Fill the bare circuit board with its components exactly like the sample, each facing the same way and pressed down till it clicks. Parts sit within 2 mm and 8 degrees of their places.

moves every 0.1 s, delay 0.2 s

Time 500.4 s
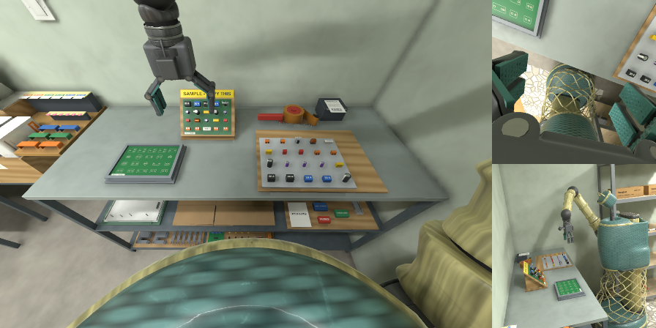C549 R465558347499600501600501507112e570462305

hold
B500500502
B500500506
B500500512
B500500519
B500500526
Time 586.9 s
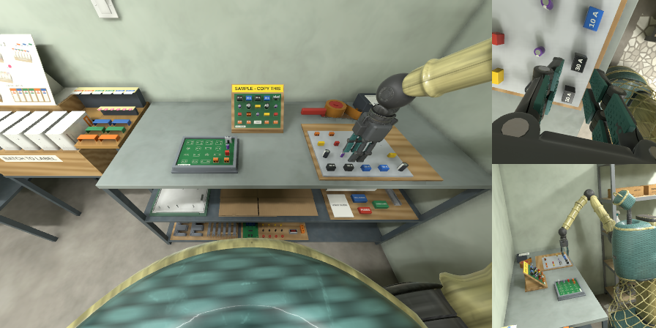C549 R606612359498600500499500400039e632474274

R547497498e481488501
R544499498e489493503
R538503498e489495508
R529506499e485495514
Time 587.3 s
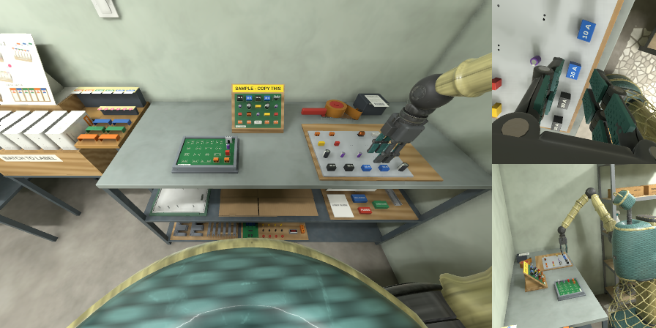C549 R627612358499600500499500400039e627470273

R520508500e486497516
R512509500
R508510500
R504509500
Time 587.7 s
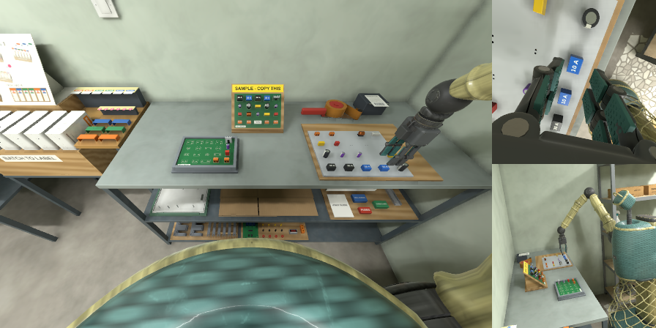C549 R637616358499600500499500400039e623469278

R500507500
R499504500
R499501500
hold
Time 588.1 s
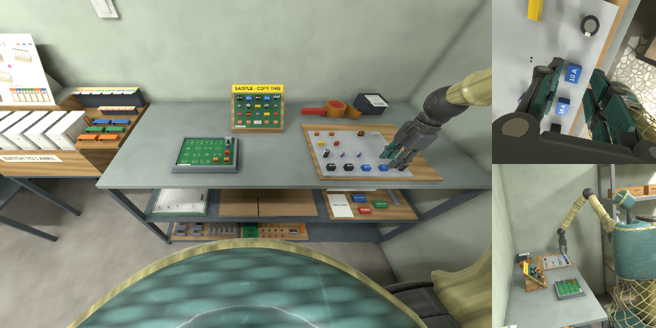C549 R638620358500600500499500400039e624470281

hold
hold
hold
R499505500500500500494
R499511500
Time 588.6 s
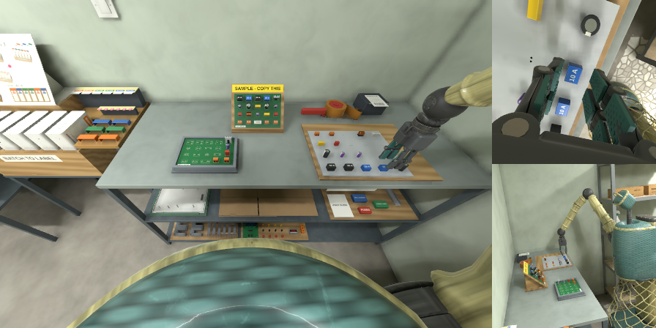C549 R638620358500600500499500400039e623470281

R500514500
R500514500
R499510500
R499506500
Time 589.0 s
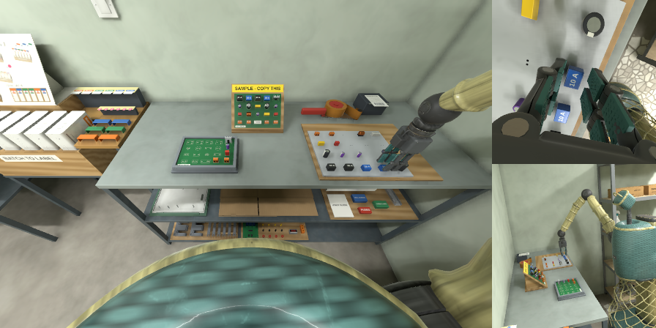C549 R638626358500600500499500400033e624473285

hold
R499500500
R499499500500500500468
hold
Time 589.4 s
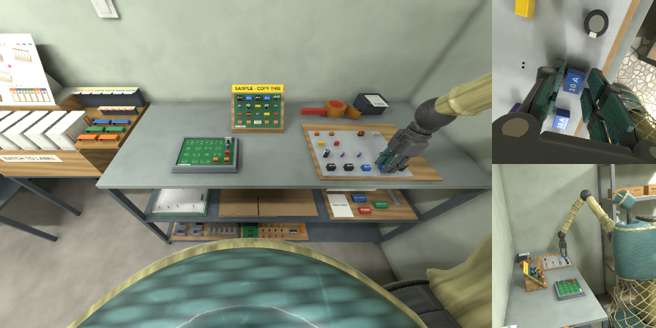C549 R637627358500600500499500400033e624473287

hold
hold
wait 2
R499495500e501498496
R500490499e500496492
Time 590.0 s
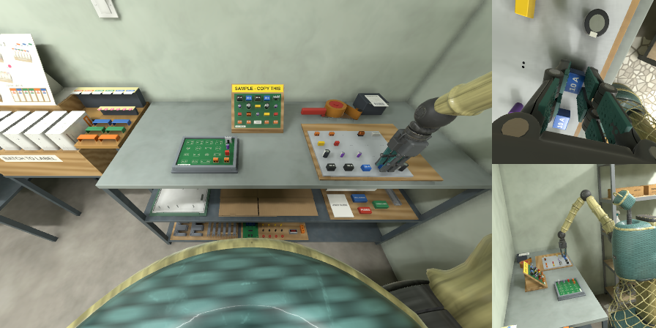C549 R637627358500600500499500400021e624473287

R499484499e498493489
R496479501e495491487
R490476503e491489488
R483476504e487488490
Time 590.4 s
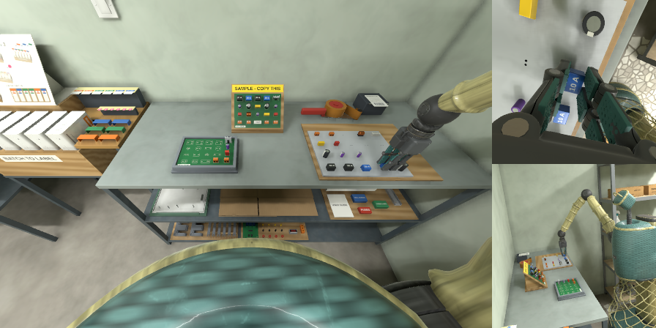C549 R637624358500600500499500400021e624472284

R475478505e483488494
R468482507e481488499
R459489509500500500500e477490507
R452495511e475492513
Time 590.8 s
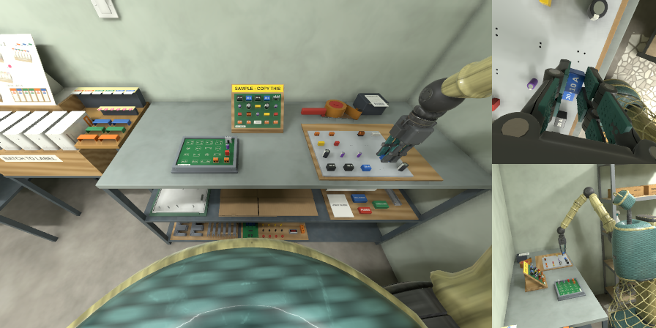C549 R629613360500600500499500400021e616465280

R449499512e473494516
R448500512e473494517
R448500512e473495517
R447499512e473496516
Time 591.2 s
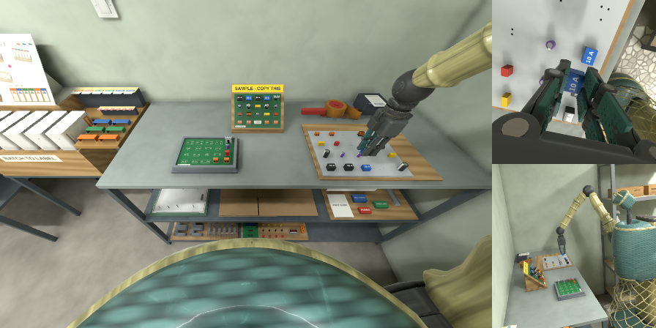C549 R608611365501600500499500400021e603462287

R446500512e472498516
R447500512e471498516
R447500512e471499516
R447500512e471500515
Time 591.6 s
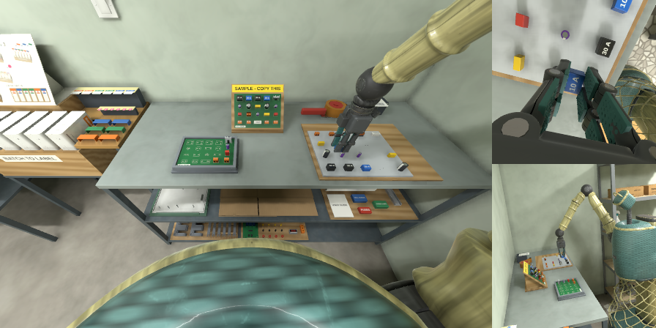C549 R585611370501600500499500400021e588460295

R448500512e471501514
R448499512e471502513
R447499512e470502513
R447500512e469503513
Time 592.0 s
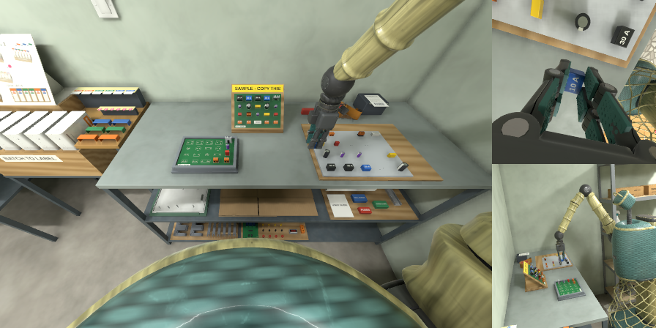C549 R562611375501600500499500400021e574461301

R448500512e469504512
R448500512e470505511
R447499513e470506511
R447500513500499501500e469507511
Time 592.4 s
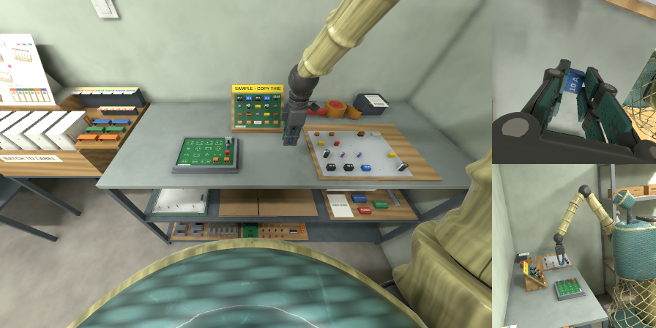C549 R539611380501600500499500400021e559462307

R447500512e469508510
R448500512e470508509
R448499512e469509508
R448499512e469510508
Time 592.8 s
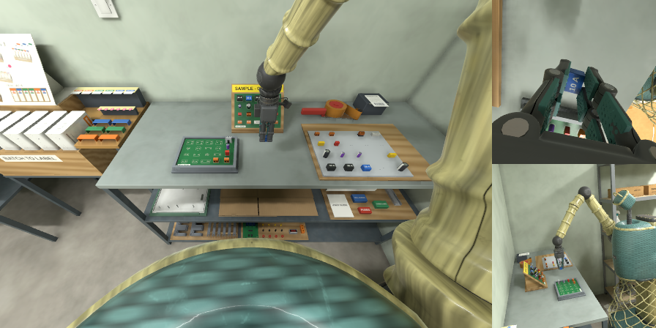C549 R516611386501600499499499400021e544466311

R448500512e470511508
R450500511e471511507
R454500510e473511506
R459500509e476511506
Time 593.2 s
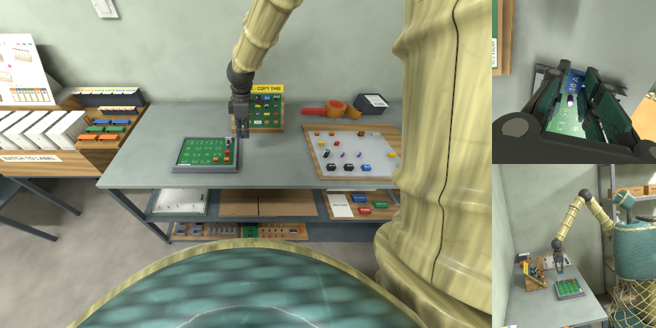C549 R493611391501600499499499400021e529471315

R466502508e481510505
R473504506e484510505
R480504504e488508504
R487504503e492506504
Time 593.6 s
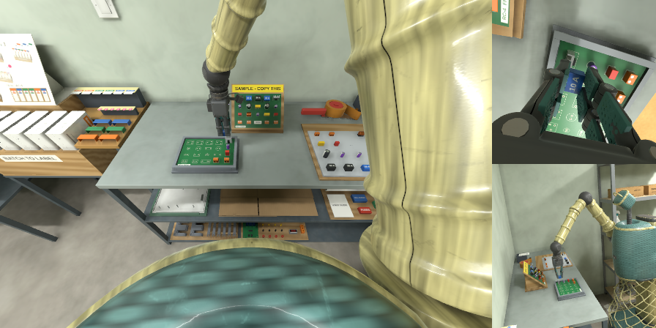C549 R477611394501600499499499400021e522475317

R493505502e495504503
R497505501e498503502
R499503500e500501501
R500501500
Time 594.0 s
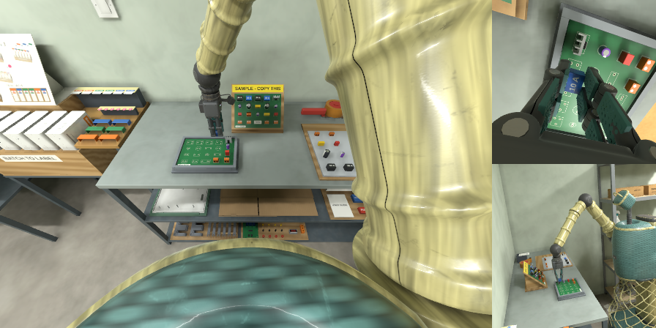C549 R471614396500600499499499400021e517478319

hold
R501500500
hold
hold
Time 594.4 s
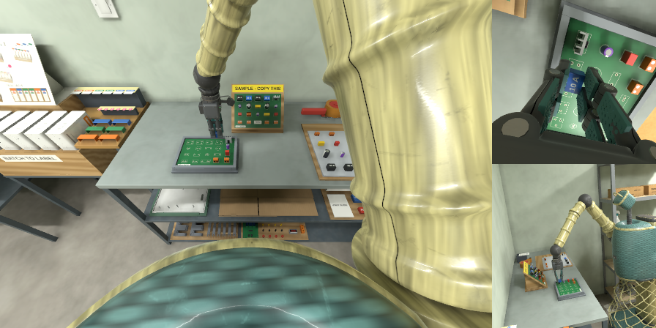C549 R471615396500600500499500400021e517478319

hold
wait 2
R501505500
R501511500
R500514500
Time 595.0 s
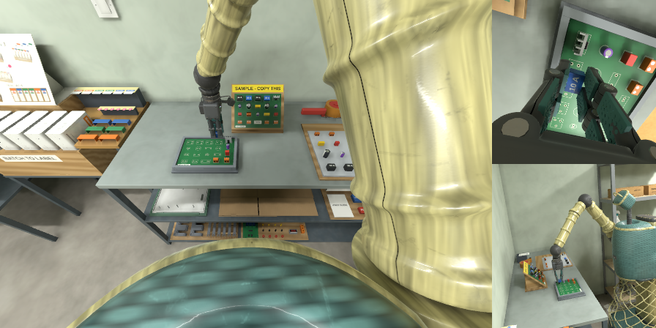C549 R471615396500600500499500400021e517479320

R500514500
R500511500501500500500
R500508500
R499506499
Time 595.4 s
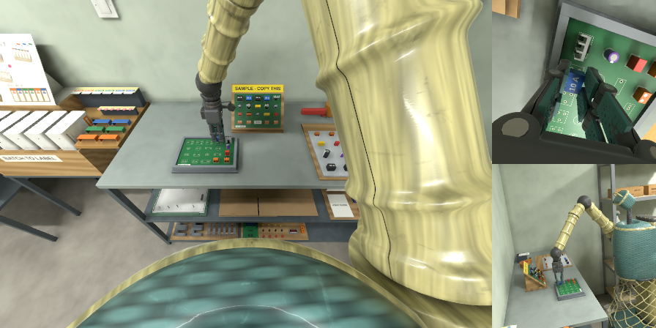C549 R471622396500600500499500400021e515481322

R499505499
hold
hold
hold
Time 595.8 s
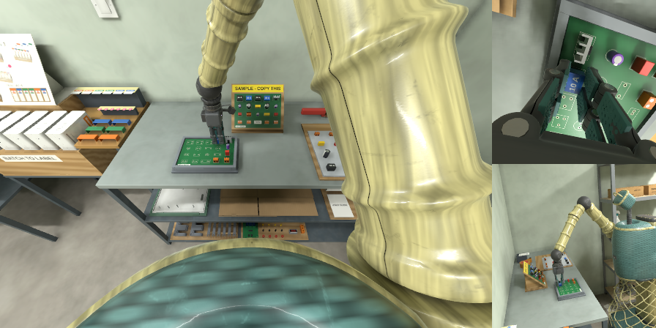C549 R471624396500600500499500400021e514482323

hold
R500504500
R500507500
R500510500
R500513500
hold
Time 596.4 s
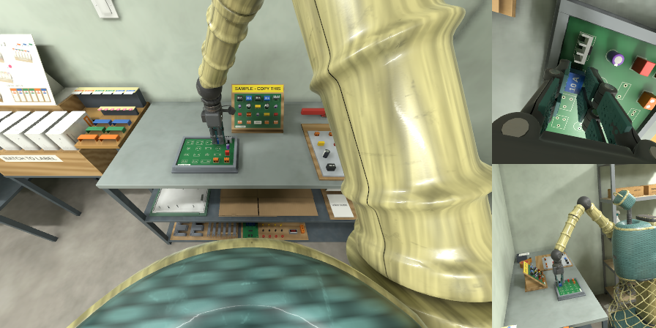C549 R471624397500600501499501400021e514483324

R499511500
R499506500
R499502500
R499498500e504499501
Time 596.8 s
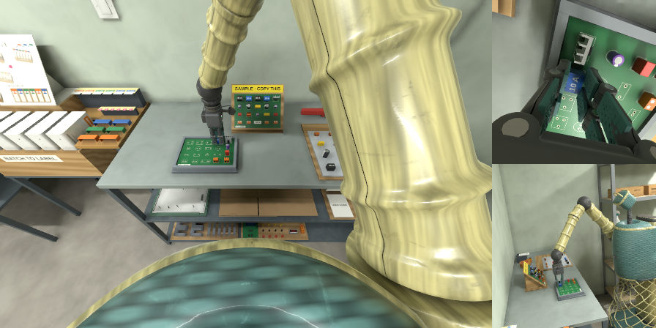C549 R471624397500600500499500400021e514483324

R500496500e504498500
R500496500
hold
R500498500
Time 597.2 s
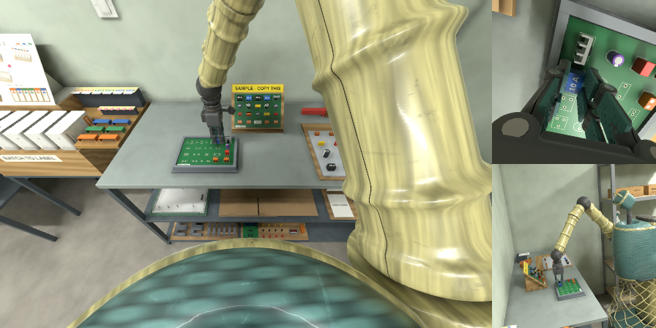C549 R471623396500600500499500400021e515482323

hold
hold
hold
R500501499
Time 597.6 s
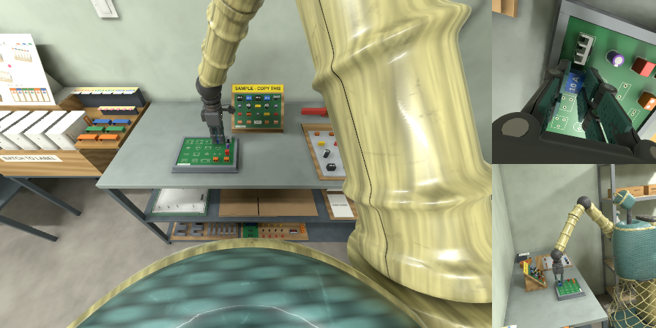C549 R471623396500600501499501400021e515482323

R500503499499500500510
R500502500499500500506
hold
hold
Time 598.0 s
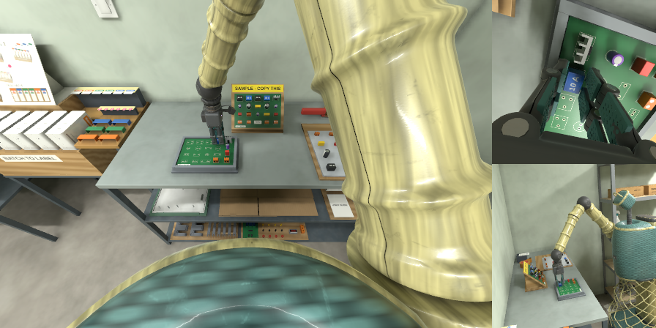C549 R471624396500600500499500400030e515483323

hold
R499496500
R500493500
R500488499
R501485499
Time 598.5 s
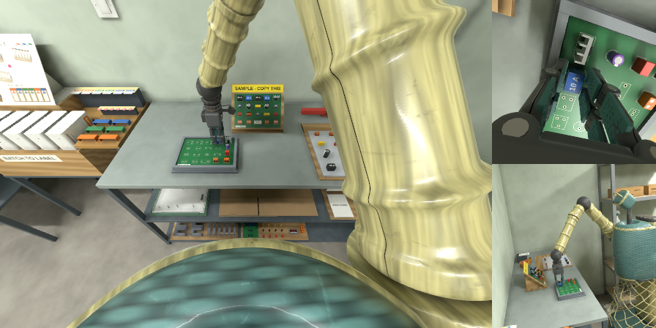C549 R471623396500600500499500400028e515482323

R504482500
R508481499500500500503
R516483498
R525487497
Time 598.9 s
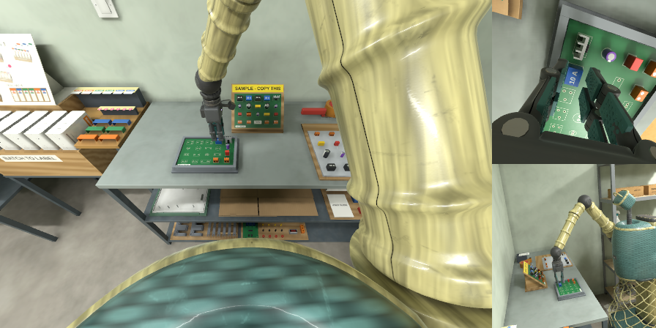C549 R472616396500600500500500400028e518478319

R534491496e525487495
R542496494500500500500e530488497
R548498494e531488496
R552499493e532489495
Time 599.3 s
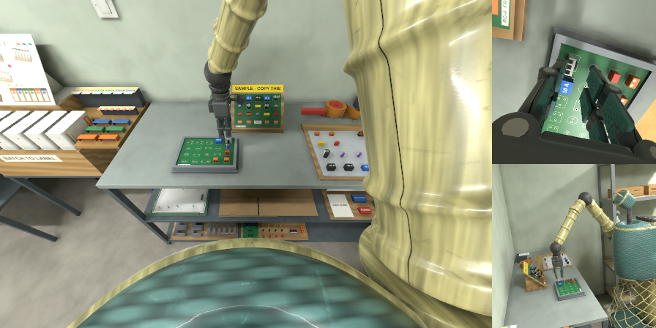C549 R484612394500600500500500400031e528473317

R553499493e533490495
R553498493e533491494
R554498494e533492494
R553499493e533493494
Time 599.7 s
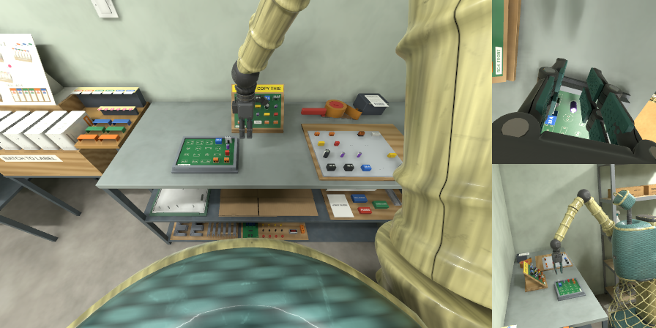C549 R507612391499600500500500400031e543468314

R553499493e533494493
R553499493e532495492
R553499493e532495492
R553499493500501499500e532496491
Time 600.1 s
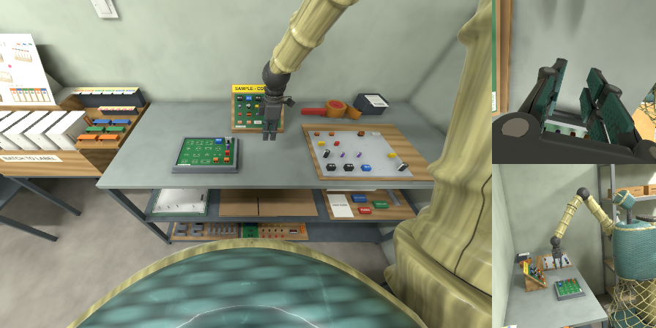C549 R528612388499600500500500400031e555466312

R553499493e532497491
R553499493e532498490
R553498493e531499489
R553498493e531500489
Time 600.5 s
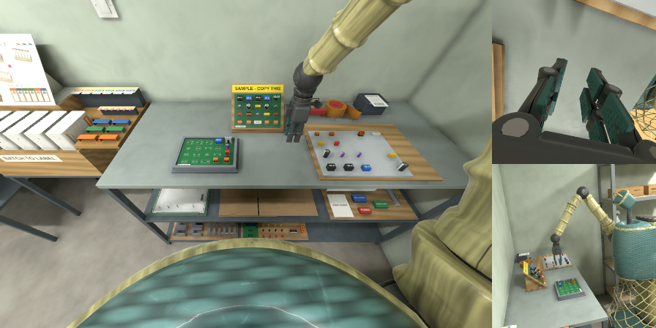C549 R554612385499600500499500400031e575464307

R553498493e531501489
R553499493e530501489
R553499493e530503488
R552498494e530503487
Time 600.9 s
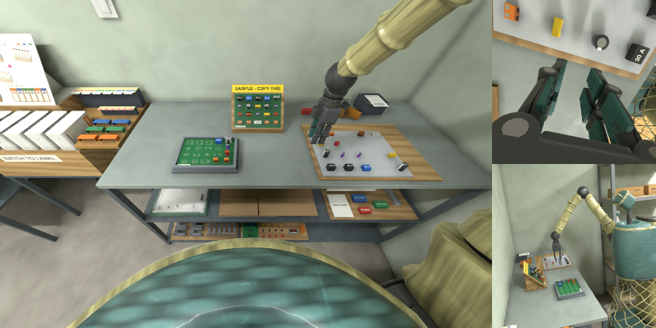C549 R578612382499600500499500400031e590464302

R552498493e529504487
R551499493e527505488
R547499494e524505489
R542499495e521505491
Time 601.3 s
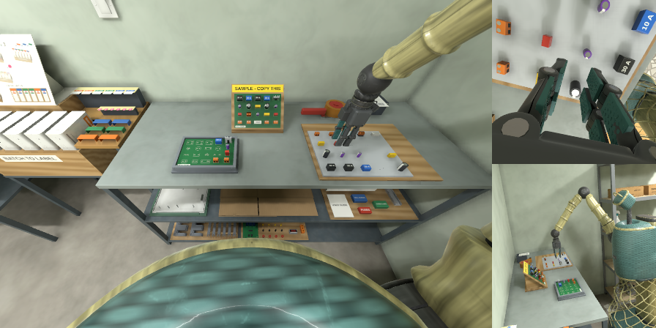C549 R601612378499600500499500400031e604467296

R535502496e517506494
R528505497e514506498
R520507498e510506501
R512509498e506505504
